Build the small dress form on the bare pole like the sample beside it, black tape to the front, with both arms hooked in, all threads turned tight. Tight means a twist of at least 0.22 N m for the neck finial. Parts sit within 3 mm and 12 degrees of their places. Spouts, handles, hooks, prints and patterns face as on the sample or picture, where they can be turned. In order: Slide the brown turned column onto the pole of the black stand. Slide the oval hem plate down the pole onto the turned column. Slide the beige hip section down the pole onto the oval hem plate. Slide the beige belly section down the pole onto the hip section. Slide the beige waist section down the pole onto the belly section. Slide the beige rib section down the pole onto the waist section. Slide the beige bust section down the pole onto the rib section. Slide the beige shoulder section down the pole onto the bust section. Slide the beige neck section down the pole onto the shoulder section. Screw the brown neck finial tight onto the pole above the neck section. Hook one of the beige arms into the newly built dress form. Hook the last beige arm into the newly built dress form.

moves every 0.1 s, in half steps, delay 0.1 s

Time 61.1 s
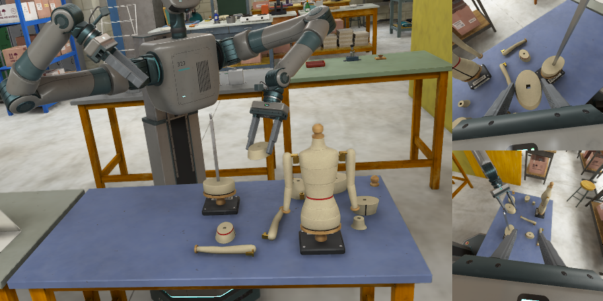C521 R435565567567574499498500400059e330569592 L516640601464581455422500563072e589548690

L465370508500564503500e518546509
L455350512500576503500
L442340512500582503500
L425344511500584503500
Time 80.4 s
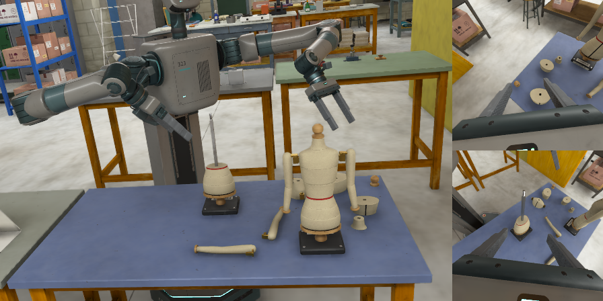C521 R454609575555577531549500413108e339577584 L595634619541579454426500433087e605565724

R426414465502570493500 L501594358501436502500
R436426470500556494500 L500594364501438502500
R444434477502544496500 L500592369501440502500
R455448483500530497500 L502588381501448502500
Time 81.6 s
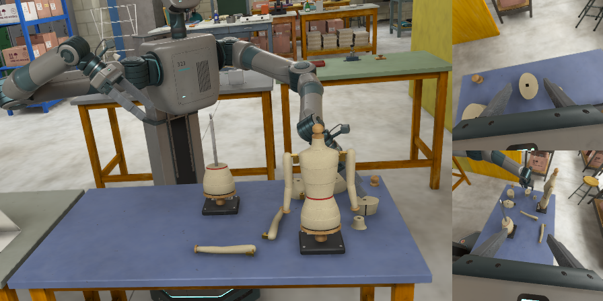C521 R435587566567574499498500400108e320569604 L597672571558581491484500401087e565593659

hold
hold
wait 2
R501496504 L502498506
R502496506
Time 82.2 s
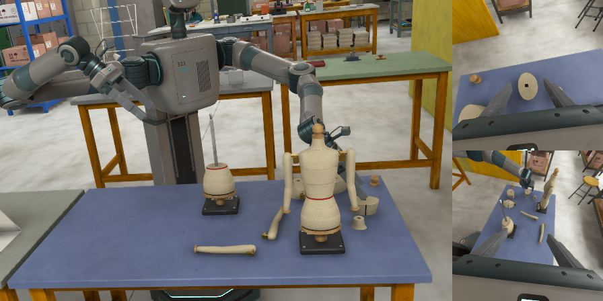C521 R435587566567574499498500400108e320569604 L597673571558581490484500401087e565594659

hold
hold
hold
L507516502
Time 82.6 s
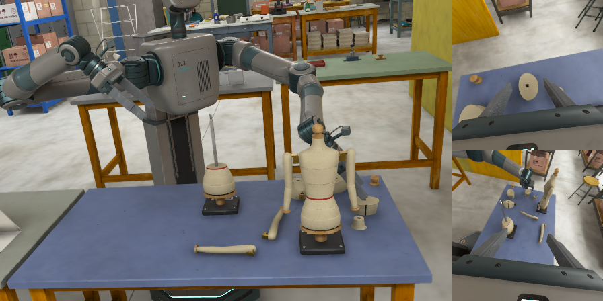C521 R435587566567574499498500400108e320569604 L598673571558581490484500401087e565594660

L511534501
L517554501
L518562500
L518558503
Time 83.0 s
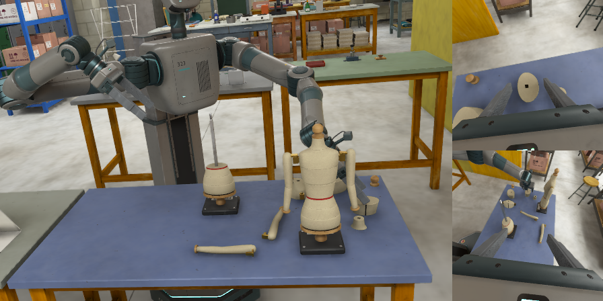C521 R435587566567574499498500400108e320569604 L599678571558581490484500401087e563597659

L514546501
L507528502
hold
L503504503
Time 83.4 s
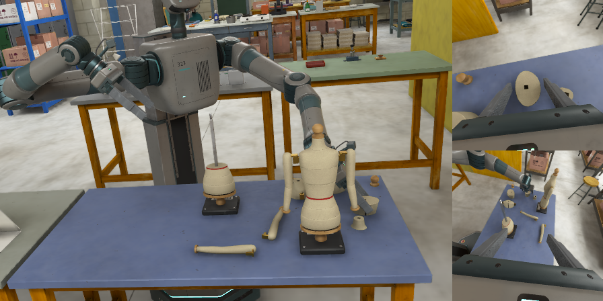C521 R435587566567574499498500400108e320569604 L601686570558581490484500401087e560602658

L501500504500500500464
hold
hold
hold
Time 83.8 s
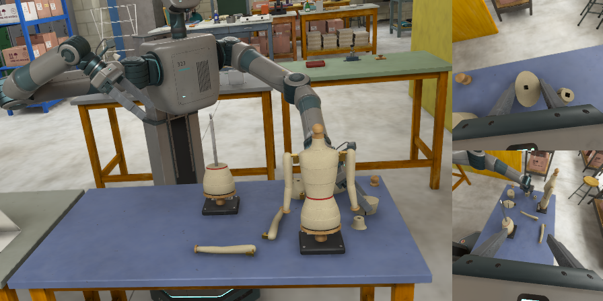C521 R435587566567574499498500400108e320569604 L602686570558581490484500401062e559603658

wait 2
L500476503
L497450503500502500500
L490412503500504500500
L480384507500508500500e548422517
L460368508500524500500
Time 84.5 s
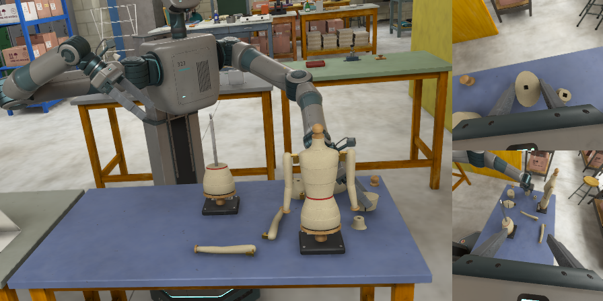C521 R435587566567574499498500400108e320569604 L601681570558581490483500401062e562599659

L444366511500544500500
L431376514501562502500
L422388513501574502500
L415400514501580502500
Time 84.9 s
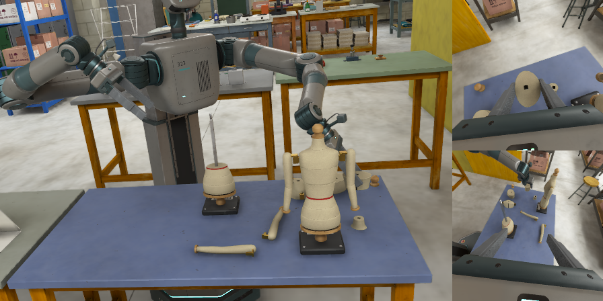C521 R435587566567574499498500400108e320569604 L594661571555580479465500406062e575584666

L409408513501582502500
L402414514500582500500e552438568
L399416517500582500500
L395418518500584500500
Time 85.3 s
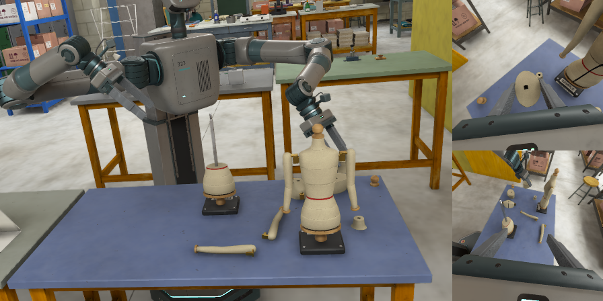C521 R435587567567574499498500400108e320569604 L580646573541581458429500430062e586574678

L395418521501584502500
L395420521501584502500
L395418521498584501500e522454544
L393420522498584501500e516462534
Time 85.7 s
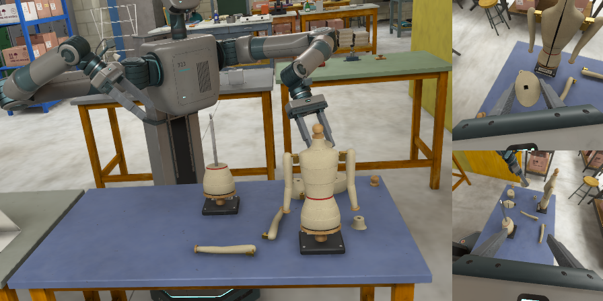C521 R435587566567574499498500400108e320570604 L564633576520581445406501467062e591566687

L392418523498584501500e512462529
L393420528498584501500
L393418528498584501500
L394418529498584501500
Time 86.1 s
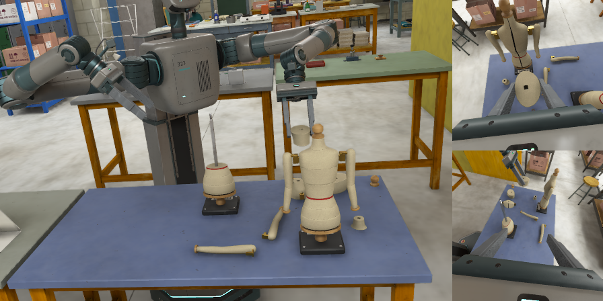C521 R435587567567574499498500400108e320569604 L548621579494581442401500512062e594559692

L394418529498584501500
L394418532498584501500
L393422535501584502500
L392424536501584502500
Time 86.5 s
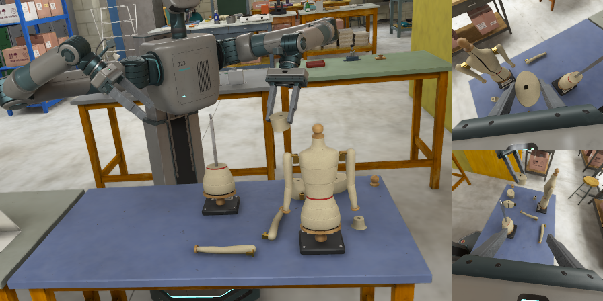C521 R435587566567574499498500400108e320569604 L531609583469581450416500554062e593557692

L392430539500584500500
L389436541498584501500
L385444544498584501500
L384452545500582503500
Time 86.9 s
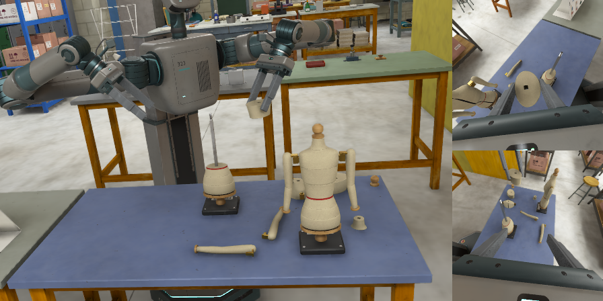C521 R435587566567574499498500400108e320569604 L514598589450581470448500585062e588558683

L384462545498580501500
L384474545500572500500
L385486544500564500500
L394496539500546500500e439502439
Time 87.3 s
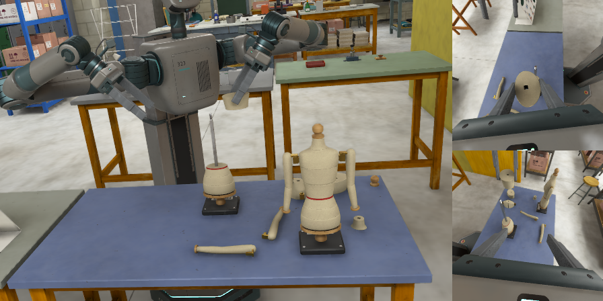C521 R435587566567574499498500400108e320569604 L496592595442581493489500599062e578558671

L409504532500530500500e453502456
L430506525e468500472
L450506518e479504481
L469504513e488504489
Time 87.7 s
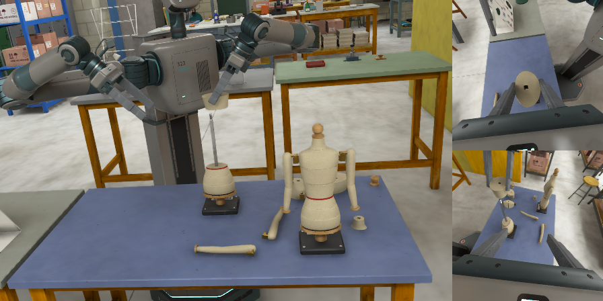C521 R435587566567574499498500400108e320569604 L481592600442581506510500600062e570558663

Re503506495 Le493502495
hold
hold
hold
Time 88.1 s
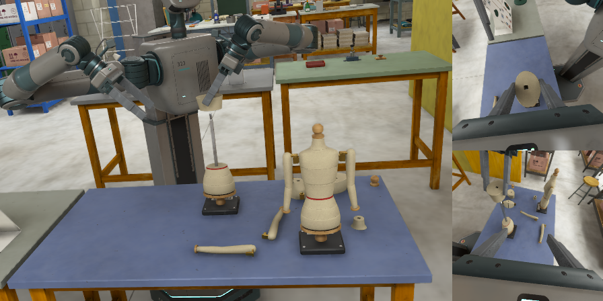C521 R435587566567574499498500400108e320569604 L477593601442581506511500599062e568558661

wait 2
L500502503
L498506501
L497512503
L497512503
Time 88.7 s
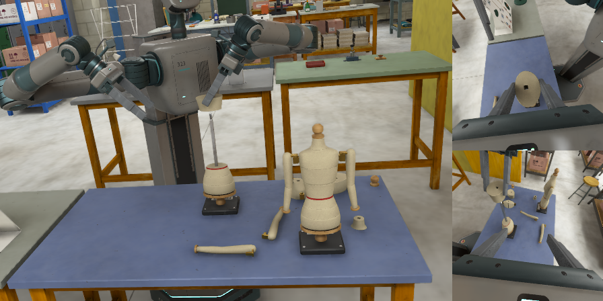C521 R435587566567574499498500400108e320570603 L477593601442581506511500599062e568558661

L498514504
L498512504
L498514504
L500510503
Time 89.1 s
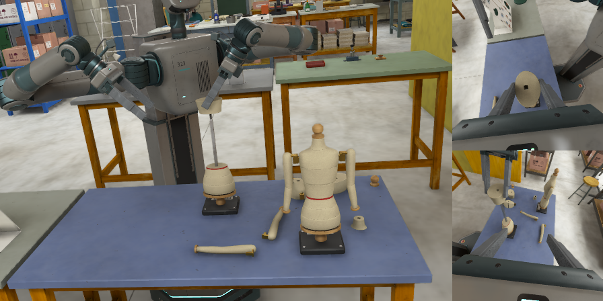C521 R435587566567574499498500400108e320570603 L476596601442581506511500599062e568560661

L501506504
hold
hold
hold
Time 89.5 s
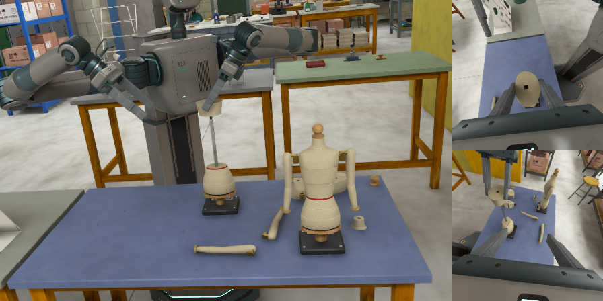C521 R435587566567574499498500400108e320570603 L476597601442581506511500599062e569561661

L500510503
L500522503
L500536503
L500544503
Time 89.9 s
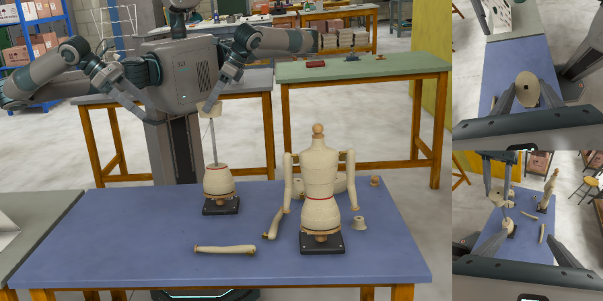C521 R435587566567574499498500400108e320570603 L476600601442581506511500599062e569562661

L500560503
L500578503
L501604502
L501624502e503576500
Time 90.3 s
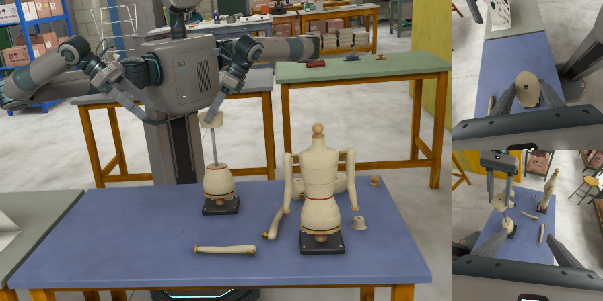C521 R435587567567574499498500400108e320570603 L476610601442581507511500599062e569567661

Re503502497 L501636502e500578503
L500634503
L500622503
L500602503
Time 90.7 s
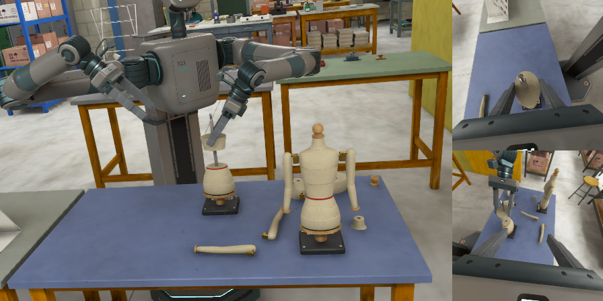C521 R435587567567574499498500400108e320569604 L476631601442581506511500599062e570579662

L500576503
L500554503
L500530503
hold
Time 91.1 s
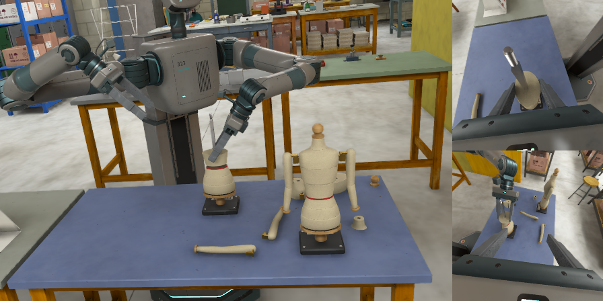C521 R435587566567574499498500400108e320570603 L476643601442581506511500599062e570588662

hold
hold
hold
L500498503500500500521
hold
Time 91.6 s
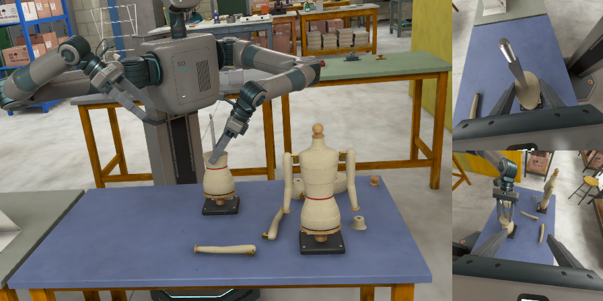C521 R435587566567574499498500400108e320570603 L476644601442581506511500599062e570589662

hold
hold
L504496502
L517482501
L537464500
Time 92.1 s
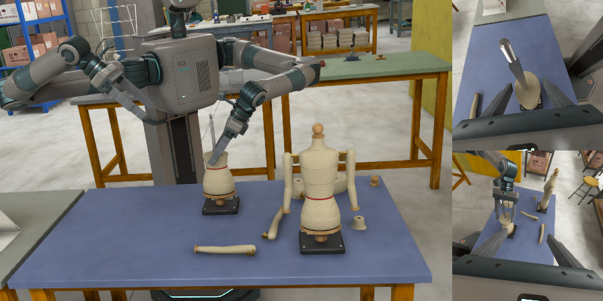C521 R435587566567574499498500400108e320570603 L476644601442581507511500599083e570589662

L571446500
L602440503500498500500
L637454510500492500500
L659476518500484500500
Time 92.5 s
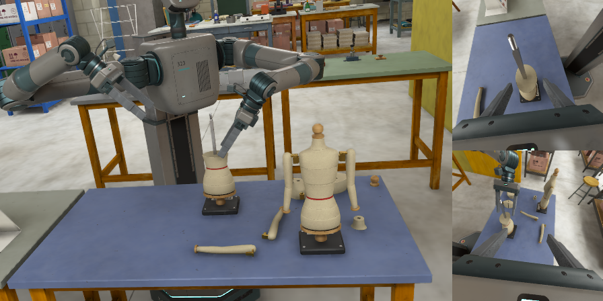C521 R435587566567574499498500400108e320570603 L487637601442581506510500600083e574585666

L670504525500478500500e582502601
L673528529500474500518e578512605
L672546533500472500500e571522610
L670558535500470500500e563528609
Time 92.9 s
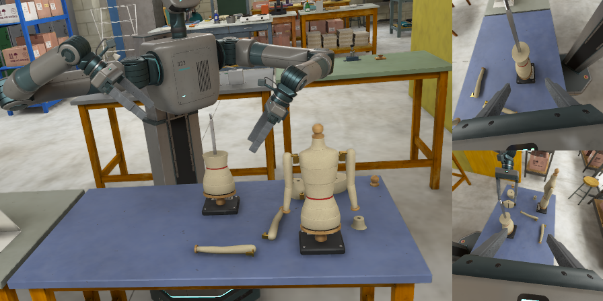C521 R435587567567574499498500400108e320570603 L514637604441581499498500600101e587585680

L667562534500470500500e555530608
L669566536500470500500
L669566536500470500500
L669568536500470500500
